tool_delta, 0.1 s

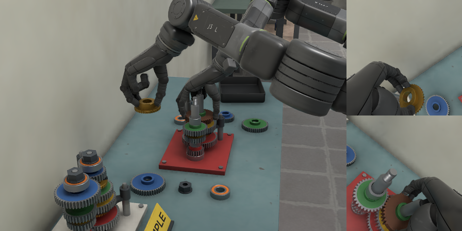R 60 508 1116, 1 100 0, -97 1 22, 66, tips 15 6 125, 24 88 126, 6 87 125, -10 40 60, -21 39 55. L -67 389 937, 0 100 0, 97 0 -23, 30, tips 14 -24 124, 24 -69 126, 5 -68 125, -10 -43 56, -22 -42 51. Base. Camera 1435, -1 42 91, 100 2 0

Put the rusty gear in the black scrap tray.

R500500473499500500485t504549488i498473497m500474494r500500498l500500499 L500501499500500500485t502477493i498512496m500510496r500500500l500500500 B500500500
